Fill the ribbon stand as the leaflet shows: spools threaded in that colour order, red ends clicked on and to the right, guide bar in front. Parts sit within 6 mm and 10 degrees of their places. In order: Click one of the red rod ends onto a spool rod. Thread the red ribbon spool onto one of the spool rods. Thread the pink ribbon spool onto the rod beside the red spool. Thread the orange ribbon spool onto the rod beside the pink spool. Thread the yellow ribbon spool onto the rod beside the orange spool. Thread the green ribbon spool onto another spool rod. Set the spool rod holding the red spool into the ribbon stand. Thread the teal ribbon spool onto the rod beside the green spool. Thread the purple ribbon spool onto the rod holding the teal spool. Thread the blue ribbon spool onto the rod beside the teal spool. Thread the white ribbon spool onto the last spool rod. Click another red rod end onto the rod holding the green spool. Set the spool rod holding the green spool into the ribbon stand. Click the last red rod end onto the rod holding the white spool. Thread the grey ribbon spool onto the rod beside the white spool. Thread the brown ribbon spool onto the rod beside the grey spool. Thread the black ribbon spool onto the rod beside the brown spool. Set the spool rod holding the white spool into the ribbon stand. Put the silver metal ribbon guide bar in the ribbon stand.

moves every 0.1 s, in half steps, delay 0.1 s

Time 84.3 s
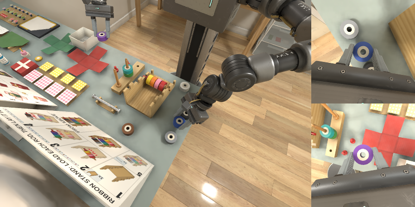C557 R441617417495589455400500510048e416540500 L528644320456589487471500596047e616558332

L447408562501504498500
L430426579501506498500
L422444588500506500500
L417460595500506500500
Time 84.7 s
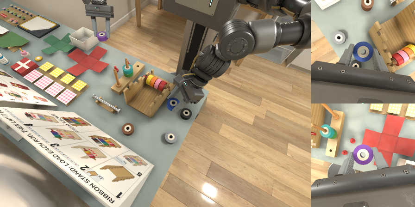C557 R441617417495589455400500510048e416539500 L516624334456589488474500596046e603544335

L417472595500504500500e401468526
L413482597500506500500e393472534
L414488596500506500500e395480539
L416490596500506500500e396488544
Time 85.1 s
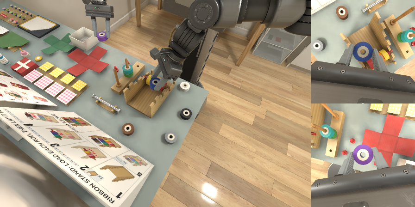C557 R441617417495589455400500510048e416540500 L499619353456589490477500597046e582539341

L416490596499506502500e399488550
L419490595499506502500
L422492588
L435494574500504500500
